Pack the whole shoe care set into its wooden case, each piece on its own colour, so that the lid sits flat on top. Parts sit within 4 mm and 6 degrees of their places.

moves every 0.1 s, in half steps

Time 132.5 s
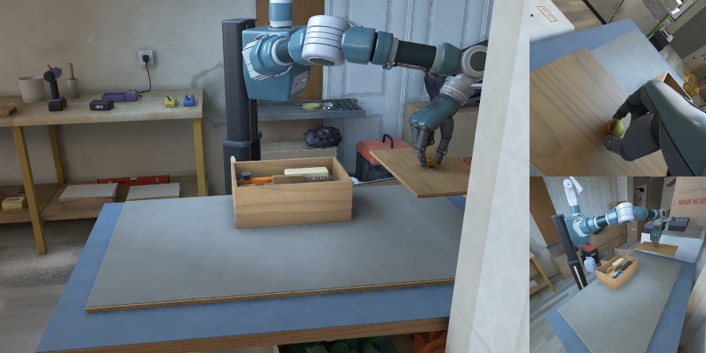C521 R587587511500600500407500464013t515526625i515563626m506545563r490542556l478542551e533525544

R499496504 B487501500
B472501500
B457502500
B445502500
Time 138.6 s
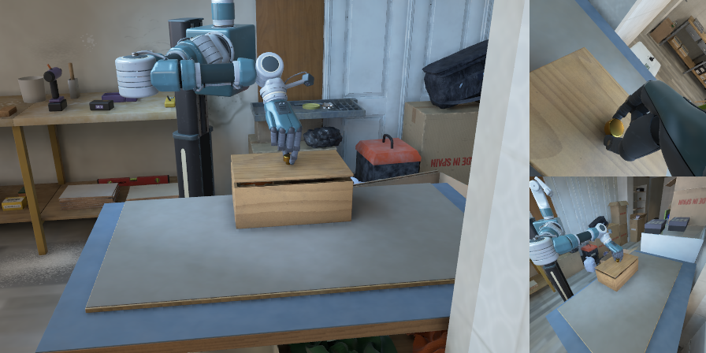C521 R512596544498600500533501405013t515526625i515563626m506545563r490542556l478542551e421546562

R499506504
R500506503t502521493i503482493r500501499
R500506503
R500506503
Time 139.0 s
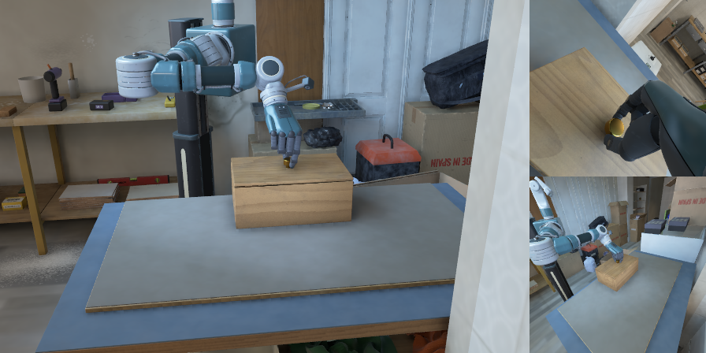C521 R512598544498600500533501405012t515527624i515564626m506545563r490543556l478542551e421546562

R499506504
R499506504
hold
hold
hold
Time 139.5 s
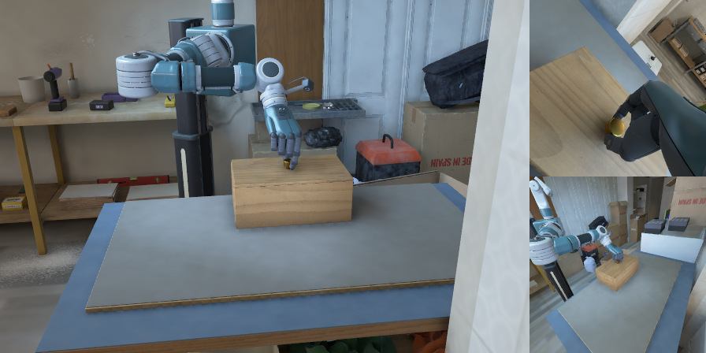C521 R512599545499600500533501405012t515527624i515564626m506545563r490543556l478542551e421546562

R499504501t501510498i502490498
R499506501t500501500i500501500
R497504503t500499500
R497502503t500499500i499502500
Rt500498500i500501500
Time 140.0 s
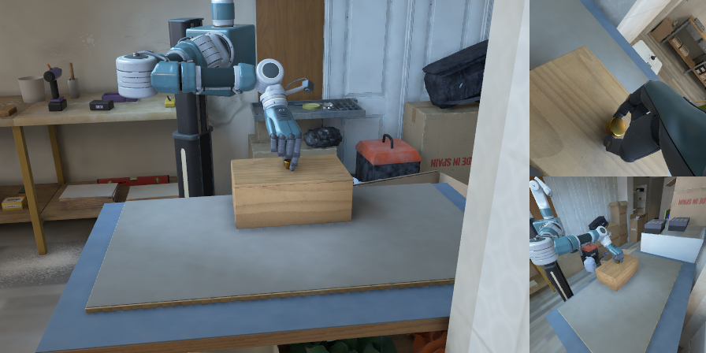C521 R512599544498600500533501405016t515525624i515566626m506545563r490543556l478542551e421546562

R499492504t500498500i500503500
R499472504t500492500i500510500m500498503r500499504l501498502
R499448504t500487500i500515499m500499506r500499503l500499503
R499422504t500484500i500517499r500498507l501498506
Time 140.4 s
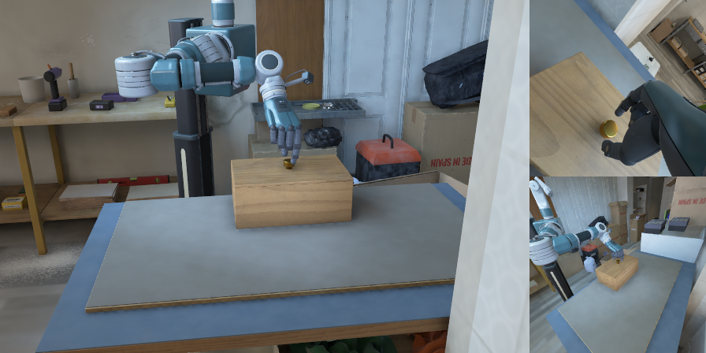C521 R512592545498600500532501405030t515516624i515578626m506544567r490542559l478541553e421546562

R500402503t500485500i500515500m500500506r500499504l500500504
R500398503t500491500i500509500m500500506l500499502
R500406503r500500502l500500502
R499424504
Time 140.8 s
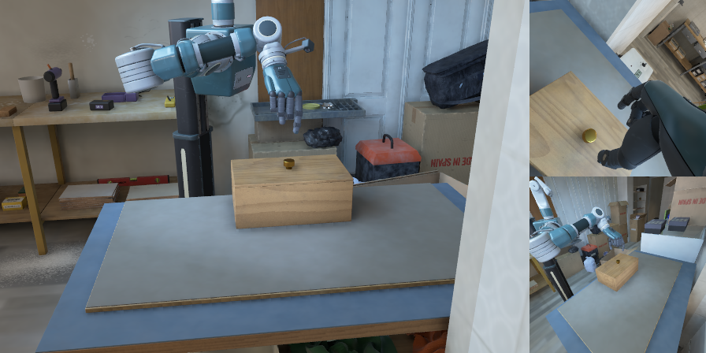C521 R512572545499600500533501405047t515504624i515589625m506544573r490541563l478540557e423542562

R499444504m500500501r500500502
R500468503r500500502l500500501
hold
Rr500500502l501500501
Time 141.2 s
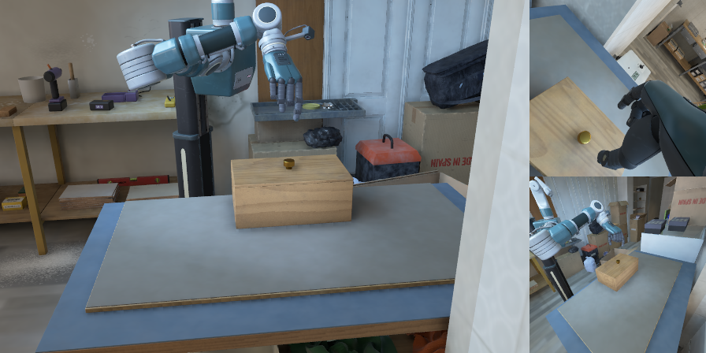C521 R512567545499600501533501405047t515504624i515589625m506544574r490541565l478540558e425540561

Rr500499501
hold
Rl500499501
hold
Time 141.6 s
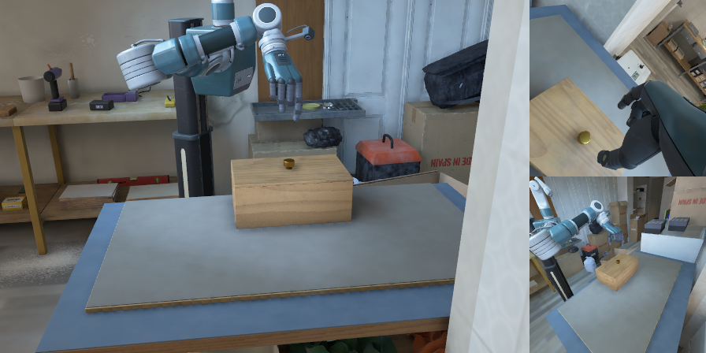C521 R512567545498600501533501405047t515504624i515589625m506544574r490540566l479539559e425540561

R499500504
hold
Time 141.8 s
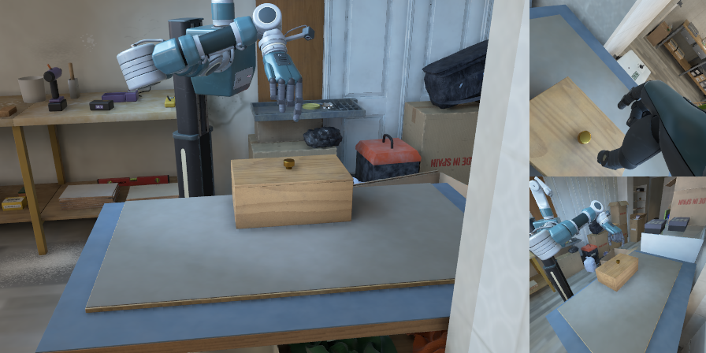C521 R512567545498600501533501405047t515504624i515589625m506544574r490540566l479539560e425540561

hold
R500498503
hold
hold
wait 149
done
